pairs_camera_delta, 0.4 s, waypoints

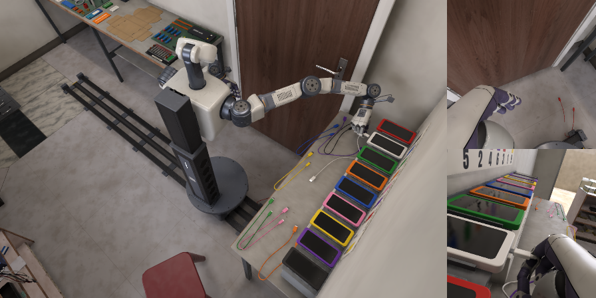R 700 -62 1407, 27 84 48, -72 50 -47, 0, tips 16 43 106, 19 51 108, 7 45 62, -10 43 55, -22 42 51. L 58 -325 1781, 13 96 26, -72 27 -64, 96, tips 15 12 123, 21 -106 124, 4 -106 125, -13 -107 122, -28 -104 102. Base. Camera 2104, -10 -54 -84

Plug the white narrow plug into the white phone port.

R: position x=+2 y=+3 z=-1 rotation rx=+0.1 ry=-0.2 rz=+0.0 thumb thumb_x=+7 thumb_y=+27 thumb_z=-24 index index_x=+7 index_y=-27 index_z=-27 middle middle_x=+0 middle_y=+0 middle_z=+0 ring ring_x=+0 ring_y=+0 ring_z=+0 little little_x=+0 little_y=+0 little_z=+0 | L: position x=+0 y=+0 z=+0 | base forward=+0 left=+0 turn_left=+0.0
